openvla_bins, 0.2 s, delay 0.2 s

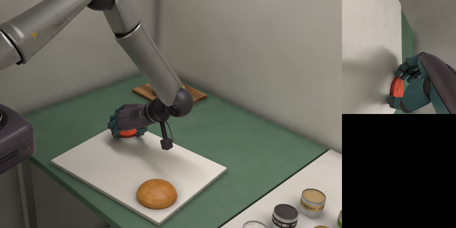R -125 57 1450, -16 37 92, -99 -4 -16, 42, tips 14 18 125, 21 75 125, 4 75 125, -13 76 122, -27 78 109. Base. Camera 1653, 4 -87 -49

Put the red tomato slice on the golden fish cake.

125 122 138 128 128 128 120 128 126 128 128 130 128 128 130 128 128 130 128 128 130 128 128 128 128
